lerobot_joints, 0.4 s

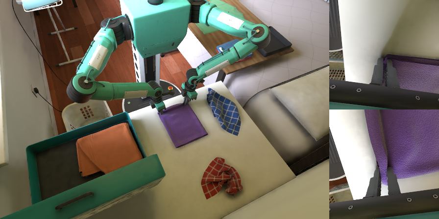R joints 95 38 -127 129 -118 54 10, 410 -127 777, 10 15 -98, 99 -2 10, 13. L joints 99 20 -128 123 68 -50 19, 414 42 777, 9 -14 -99, 100 0 9, 5. Torso joints 584. Base. Camera 1031 -426 1847, -49 25 -84, 43 90 3
{"right_j1.pos": 95.3, "right_j2.pos": 37.7, "right_j3.pos": -126.5, "right_j4.pos": 129.3, "right_j5.pos": -117.6, "right_j6.pos": 54.3, "right_j7.pos": 10.1, "right_grip.pos": 12, "left_j1.pos": 98.9, "left_j2.pos": 20.4, "left_j3.pos": -127.8, "left_j4.pos": 123.4, "left_j5.pos": 67.6, "left_j6.pos": -50.2, "left_j7.pos": 19.2, "left_grip.pos": 5, "t1.pos": 583.9, "forward.pos": 0.0, "left.pos": 0.0, "turn_left.pos": 0.0}

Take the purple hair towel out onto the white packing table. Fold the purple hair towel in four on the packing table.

{"right_j1.pos": 98.6, "right_j2.pos": 39.1, "right_j3.pos": -124.2, "right_j4.pos": 133.5, "right_j5.pos": -120.6, "right_j6.pos": 58.7, "right_j7.pos": 14.4, "right_grip.pos": 7, "left_j1.pos": 102.5, "left_j2.pos": 20.9, "left_j3.pos": -125.9, "left_j4.pos": 127.4, "left_j5.pos": 63.1, "left_j6.pos": -55.0, "left_j7.pos": 25.2, "left_grip.pos": 2, "t1.pos": 583.5, "forward.pos": 0.0, "left.pos": 0.0, "turn_left.pos": 0.0}
